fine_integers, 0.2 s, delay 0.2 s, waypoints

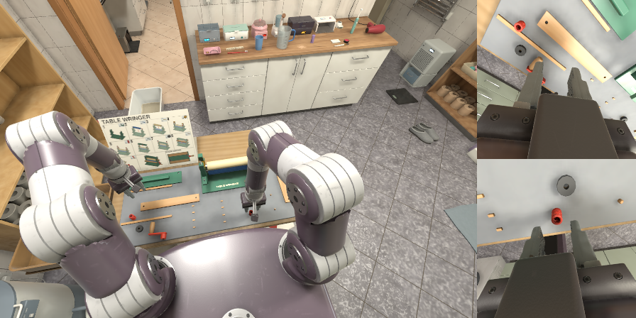R 310 -126 956, -1 0 -100, 0 -100 0, 40. L 425 330 1062, 0 -1 -100, 51 -86 0, 38. Base. Camera 12 -12 1808, 55 -10 -83, -18 -98 0
30995,-12606,95638,-31391,-36,111,4000,42489,32951,106249,30218,8333,-108,3788,0,0,0

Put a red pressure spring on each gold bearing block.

30989,-12618,95602,-31415,-243,144,4000,39524,40050,97930,29411,11206,-1,4088,2,2,-1
